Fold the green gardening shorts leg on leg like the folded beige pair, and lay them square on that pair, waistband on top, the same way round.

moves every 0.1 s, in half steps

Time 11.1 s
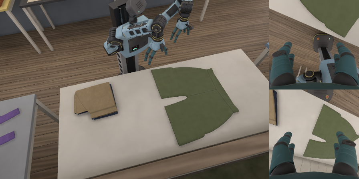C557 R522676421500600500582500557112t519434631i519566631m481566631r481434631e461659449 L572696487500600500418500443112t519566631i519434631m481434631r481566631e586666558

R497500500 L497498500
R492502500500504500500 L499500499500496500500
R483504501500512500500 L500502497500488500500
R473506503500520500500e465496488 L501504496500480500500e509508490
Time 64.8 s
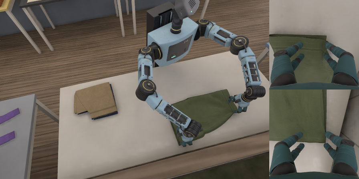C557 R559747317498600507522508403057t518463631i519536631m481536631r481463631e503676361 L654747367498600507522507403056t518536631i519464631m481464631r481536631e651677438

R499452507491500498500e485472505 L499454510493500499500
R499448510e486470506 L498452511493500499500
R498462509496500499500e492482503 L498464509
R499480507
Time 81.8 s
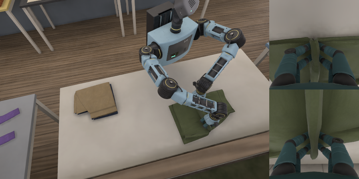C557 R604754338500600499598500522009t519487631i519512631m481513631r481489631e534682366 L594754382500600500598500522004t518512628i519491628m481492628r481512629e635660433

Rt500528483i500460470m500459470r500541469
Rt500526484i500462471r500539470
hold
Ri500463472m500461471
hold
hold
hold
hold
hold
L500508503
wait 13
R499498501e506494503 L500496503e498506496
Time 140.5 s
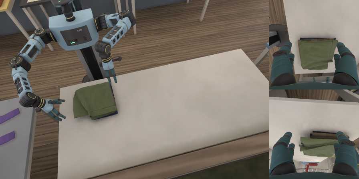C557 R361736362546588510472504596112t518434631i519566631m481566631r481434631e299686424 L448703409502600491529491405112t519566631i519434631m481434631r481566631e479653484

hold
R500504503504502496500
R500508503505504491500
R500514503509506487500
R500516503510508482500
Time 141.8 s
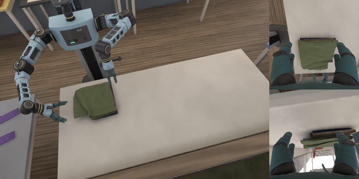C557 R362744363571569517485491599112t518434631i519566631m481566631r481434631e298696426 L448703409502600491529491405112t519566631i519434631m481434631r481566631e479653484

hold
R500502503501502496500
hold
hold
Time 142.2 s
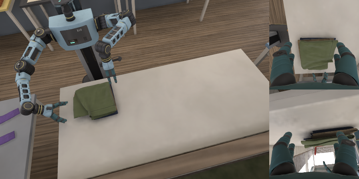C557 R362745363574565516487490599112t518434631i519566631m481566631r481434631e298697426 L448703409502600491529491405112t519566631i519434631m481434631r481566631e479653484

R496484507499500507500
R492468509496500513500
R488454511495500517500
R484446512494500522500
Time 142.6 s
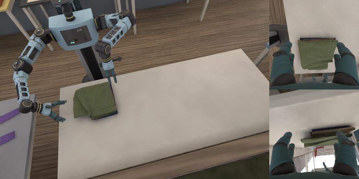C557 R361741363570570515488490599112t518434631i519566631m481566631r481434631e295694427 L448703409502600491529491405112t519566631i519434631m481434631r481566631e479653484

R482438516494500524500
R483434522494500527500
R483430525494500530500
R484430529494500530500e486448504 Le498502496
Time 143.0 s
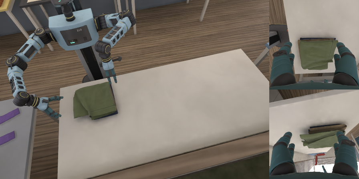C557 R357730366557581512490492599112t518434631i519566631m481566631r481434631e290686428 L448703409502600491529491405112t519566631i519434631m481434631r481566631e479653484

R485430535493498531500
R485432538493498531500
R486434542494498530500
R489436544494500530500
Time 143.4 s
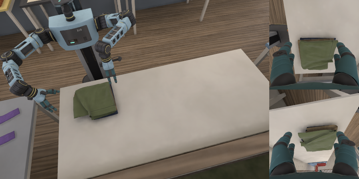C557 R354718372540591509491495599112t518434631i519566631m481566631r481434631e287678429 L448703409502600491529491405112t519566631i519434631m481434631r481566631e479653484

R491442543494500527500
R494446543494500524500
R495454541497498521500
R496462534497498519500
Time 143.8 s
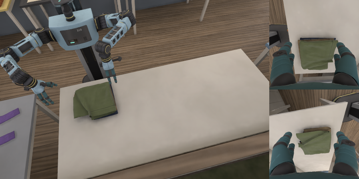C557 R352709380526597505492497600112t518434631i519566631m481566631r481434631e286672431 L448703409502600491529491405112t519566631i519434631m481434631r481566631e479653484

R498476523
R499490513500500506500
R500496506
hold
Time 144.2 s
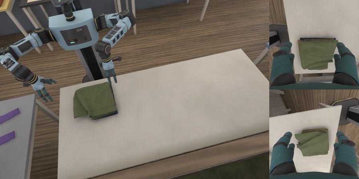C557 R352706382520598504492497600112t518434631i519566631m481566631r481434631e286671431 L448703409502600491529491405112t519566631i519434631m481434631r481566631e479653484

hold
hold
hold
hold
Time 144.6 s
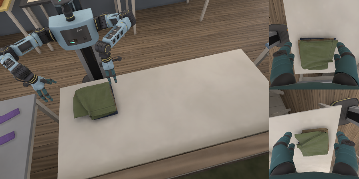C557 R352706382520598505492497600112t518434631i519566631m481566631r481434631e286671431 L448703409502600491529491405112t519566631i519434631m481434631r481566631e479653484

hold
hold
hold
hold
